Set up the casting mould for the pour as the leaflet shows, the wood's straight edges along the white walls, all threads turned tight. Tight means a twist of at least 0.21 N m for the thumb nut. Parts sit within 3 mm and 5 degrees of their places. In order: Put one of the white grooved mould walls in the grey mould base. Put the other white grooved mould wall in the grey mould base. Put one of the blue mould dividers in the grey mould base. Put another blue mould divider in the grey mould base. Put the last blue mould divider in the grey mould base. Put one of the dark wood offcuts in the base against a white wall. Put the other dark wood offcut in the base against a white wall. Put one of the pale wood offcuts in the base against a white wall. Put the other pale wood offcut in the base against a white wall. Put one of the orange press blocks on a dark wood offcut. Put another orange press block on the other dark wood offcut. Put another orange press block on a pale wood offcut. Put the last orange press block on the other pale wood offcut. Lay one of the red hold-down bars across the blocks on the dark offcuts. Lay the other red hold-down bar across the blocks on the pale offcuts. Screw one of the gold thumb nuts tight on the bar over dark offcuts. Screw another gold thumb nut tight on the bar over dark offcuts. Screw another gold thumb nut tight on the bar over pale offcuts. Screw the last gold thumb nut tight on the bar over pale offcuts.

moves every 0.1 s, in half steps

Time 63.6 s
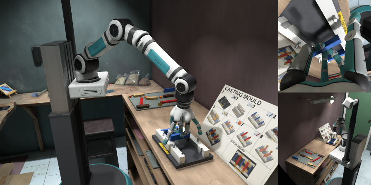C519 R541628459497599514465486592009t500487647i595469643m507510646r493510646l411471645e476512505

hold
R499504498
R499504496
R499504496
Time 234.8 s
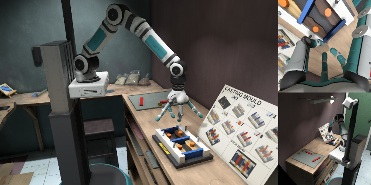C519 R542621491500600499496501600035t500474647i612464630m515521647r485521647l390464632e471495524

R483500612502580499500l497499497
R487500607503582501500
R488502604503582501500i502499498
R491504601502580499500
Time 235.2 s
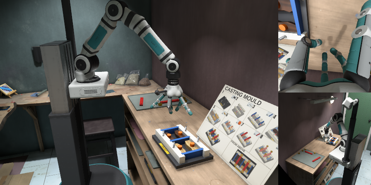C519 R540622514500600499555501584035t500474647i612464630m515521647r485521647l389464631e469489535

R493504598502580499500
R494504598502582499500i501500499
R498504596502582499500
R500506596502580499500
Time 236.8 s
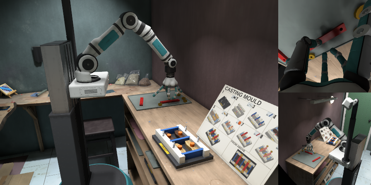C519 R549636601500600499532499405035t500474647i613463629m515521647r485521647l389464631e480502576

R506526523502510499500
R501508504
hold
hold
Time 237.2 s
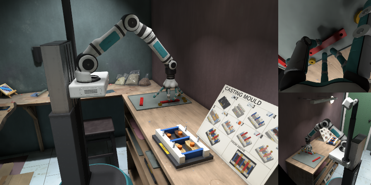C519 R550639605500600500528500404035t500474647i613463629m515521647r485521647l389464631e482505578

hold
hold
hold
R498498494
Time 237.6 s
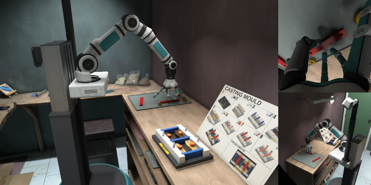C519 R550639604500600500528500404035t500474647i613463629m515521647r485521647l389464631e482505578

hold
hold
hold
R497504499
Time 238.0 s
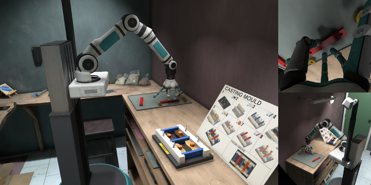C519 R550639604500600500528500404035t500474647i613463629m515521647r485521647l389464631e482505578

R498510501
R498518501
R497524499
R497516499
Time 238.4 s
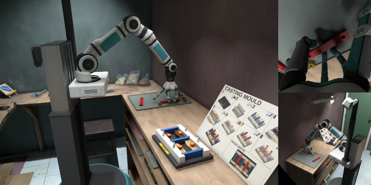C519 R550644604500600500528500404035t500475647i613463629m515521647r485521647l389464631e484507578

hold
Rt500502500m499498500r501498500
Rt500506500m497495500r503495500
hold
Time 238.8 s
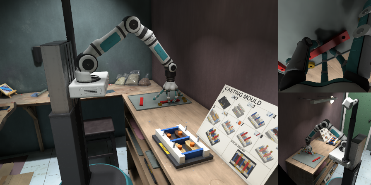C519 R550644605500600500528500404031t500477647i613463629m514519647r486519647l389464631e484507579

R499500496t500506500m497495500r504495500
Rt500501499m496495499r504495499
Rt500504498i499500501m498497498r502498498l499500499
Rt500508496i497501502m497496497r503496497l501500501
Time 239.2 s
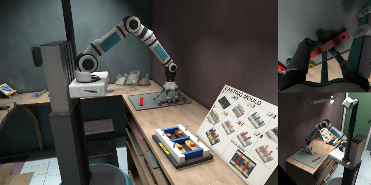C519 R550644604500600500528500404024t500479647i613463629m511516647r489516647l389464631e484507578

Rt500512494i494502506m496494496r504494496l504501504
Rt500511495i494502505l507502505
Ri494502505l507503506
Ri494502505r503493497l506502505
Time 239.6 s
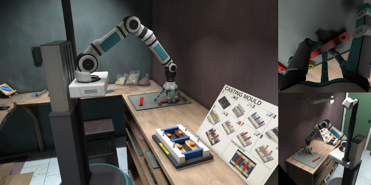C519 R550644604500600500528500404023t500481647i606465635m511516647r489516646l395466636e484507578

Ri494502505m497493496l506502504
Ri494502504l504501503
R499494496
R498468488i497501502r502493497l503501502
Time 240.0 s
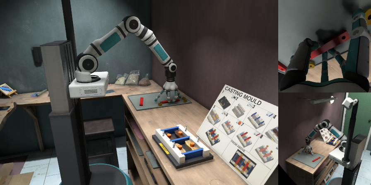C519 R550644604500600500528500404023t500480647i599468640m511516646r489516647l400467640e484507578

R497438473i495502503l501500500
R494422441
R490426406m498493497l501500501
R490440383i497501501l504502503
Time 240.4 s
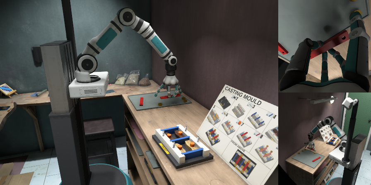C519 R548628589500600500528500404023t500480647i594469643m511516646r489516647l401468641e477497570

R489452374500498500500r502492496l504502502
R488462372i497501501l499500499
R488468371i496501502l499500499
R489472368498498501500l502501501
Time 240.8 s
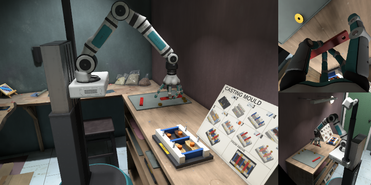C519 R546621564500600501529501404023t500480647i591470644m511516646r489515646l403469642e471489557

R489476368
R489480368498498501500
R488484366m499492497r501493497l503501501
R488486366500498500500
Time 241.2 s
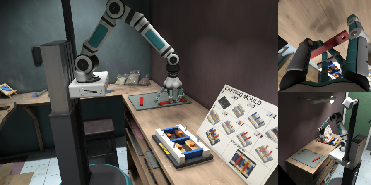C519 R543617532500600501531501405023t500480647i589471645m511516646r489515646l408471644e467486545

R488490366l503500501
R488492366498498501500
R489494368
R487500369497498499500
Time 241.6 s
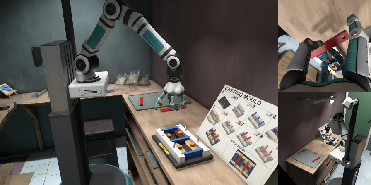C519 R540615503500600501532501405023t500480647i589471645m511515646r489515646l410470644e467488533

R487504369
R488508372498498501500
R490516383
R492526412
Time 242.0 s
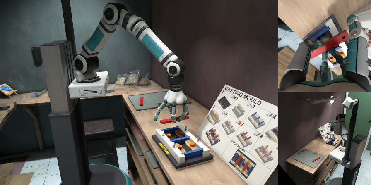C519 R537619476500600501533501406023t500480647i589471645m511515646r489515646l410470645e468494521

R495532444
R498520475
R498506494
hold
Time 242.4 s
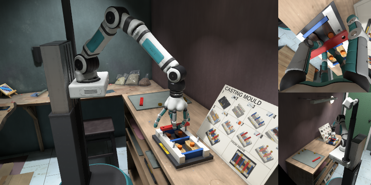C519 R537623470500600500533500406023t500480647i589471645m511515646r489515646l410470645e470498516

hold
R499496503
Rm499493497r500492497l501501501
R499496504
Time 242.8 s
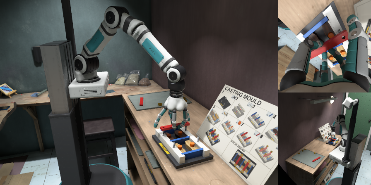C519 R537623471500600500533500406023t500480647i589471645m511515646r489515646l410471645e470498516

R498496505
hold
hold
hold
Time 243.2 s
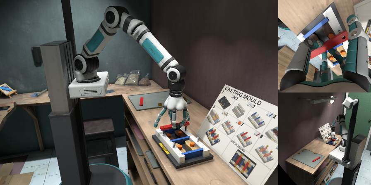C519 R537623471500600500533500406023t500480647i589471645m511515646r489515646l411471645e470498516

hold
R500500500502496499500
R500502500503496501500
R498506501
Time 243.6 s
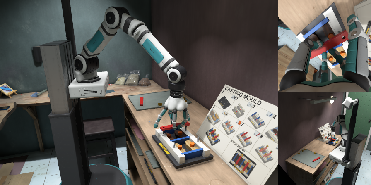C519 R537623471499600501535501406023t500480647i589471645m511515646r489515646l411471645e470498516

R498508501
R498508501
R498506501t500511494m500492497r500493497
R498506501
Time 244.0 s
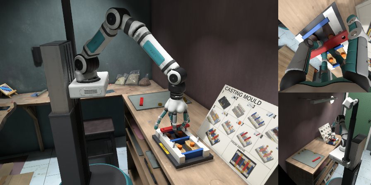C519 R537625471499600501535501406023t500480647i589471645m511515646r489515646l411471645e471499515

R496506501
hold
hold
hold
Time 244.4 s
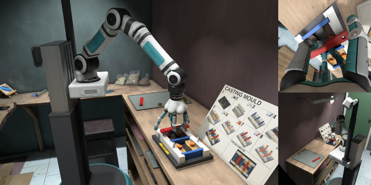C519 R537626471499600501535501406023t500480647i589471645m511515646r489515646l411471645e472500515

hold
hold
R498498501
hold
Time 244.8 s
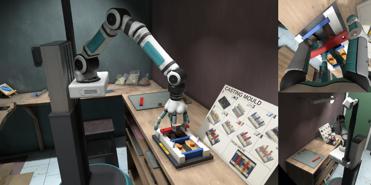C519 R537626471499600501535501406023t500480647i589471645m511515646r489515646l411471645e472500515

hold
R498514501
R498530501
R498526501
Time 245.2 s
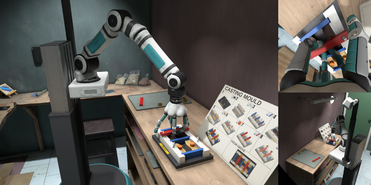C519 R537631471499600501535502406023t500480647i589471645m511515646r489515646l411471645e473502514

R498510501
R498502501
hold
hold
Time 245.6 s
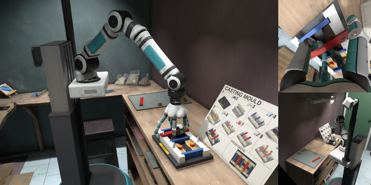C519 R537632471499600501535501406023t500480647i589471645m511515646r489515646l411471645e474503514

Rt500506498m500496499r500496499
Rt500500501m500499500r500499500
Rt500499500m500501500r500501500
Rm501501500r499501500
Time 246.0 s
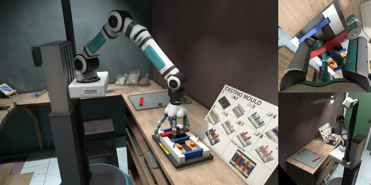C519 R537632471499600501535501406025t500479648i589471645m511516647r489516647l411471645e474503514

Rt500499499
Rm502501500r498501500
Rt500497500m503503500r497503500
Rt500497500m502502500r498502500
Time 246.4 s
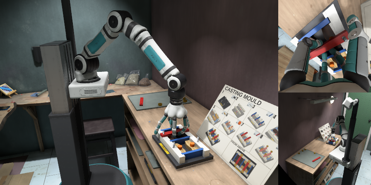C519 R537632471499600501535502406030t500476647i589471645m514518647r486518646l411471645e474503514

Rt500498500i506498497l494498497
Ri513496492l487496492
Ri513496492r500501500l487496492
Ri513496492m500501500l487496491
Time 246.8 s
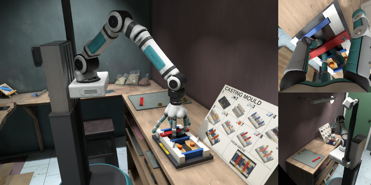C519 R537632471499600501535501406033t500475647i600467639m514519647r486519647l399467639e474503514

Ri510497492l489496491
R498496501i509497492l491497492
R498480501l494498495
R497450503i507498493
